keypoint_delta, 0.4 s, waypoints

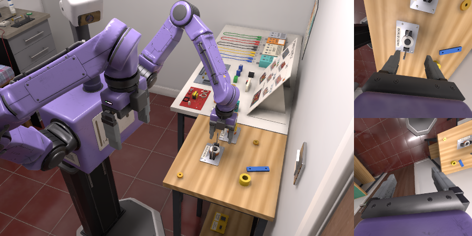R -109 450 500, 0 100 0, 52 0 86, 94. L 174 814 856, 0 100 0, 93 0 -37, 65. Base. Camera 941, 0 64 77, 100 0 0

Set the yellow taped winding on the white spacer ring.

R501500499 L589549374500501500500501500 B500500500
